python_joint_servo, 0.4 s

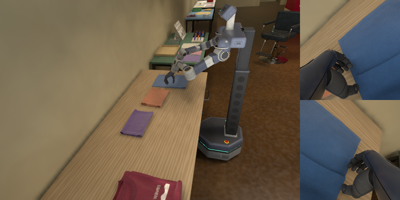R joints 46 62 -92 88 42 -67 48, 542 -185 877, -15 0 -99, 99 0 -15, 44, tips 15 18 125, 21 77 125, 4 76 125, -13 76 122, -28 79 109. L joints 28 66 -94 84 41 -70 64, 543 78 878, -14 -1 -99, -99 0 14, 44, tips 15 -18 124, 21 -76 125, 4 -76 125, -13 -77 122, -28 -79 109. Torso joints 621. Base. Camera 145 1799 1801, 30 -79 -54, -95 -30 -9
right.servo_j([0.810, 1.089, -1.602, 1.540, 0.725, -1.171, 0.830])
right.gripper.move(0.044)
right.move_thumb(0.015, 0.018, 0.125)
right.move_index(0.021, 0.077, 0.125)
right.move_middle(0.004, 0.076, 0.125)
right.move_ring(-0.013, 0.076, 0.122)
right.move_little(-0.028, 0.079, 0.109)
left.servo_j([0.494, 1.156, -1.633, 1.467, 0.714, -1.215, 1.112])
left.gripper.move(0.044)
left.move_thumb(0.015, -0.018, 0.124)
left.move_index(0.021, -0.076, 0.125)
left.move_middle(0.004, -0.076, 0.125)
left.move_ring(-0.013, -0.077, 0.122)
left.move_little(-0.028, -0.079, 0.109)
torso.move(0.621)
base.move(0.000, 0.000, 0.000)

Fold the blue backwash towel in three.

right.servo_j([0.988, 1.026, -1.719, 1.817, 0.521, -1.201, 0.960])
right.move_thumb(0.015, 0.017, 0.125)
right.move_middle(0.004, 0.077, 0.125)
right.move_ring(-0.012, 0.076, 0.122)
right.move_little(-0.028, 0.079, 0.110)
left.servo_j([0.591, 1.123, -1.737, 1.736, 0.519, -1.294, 1.308])
left.move_thumb(0.015, -0.017, 0.125)
left.move_middle(0.004, -0.077, 0.126)
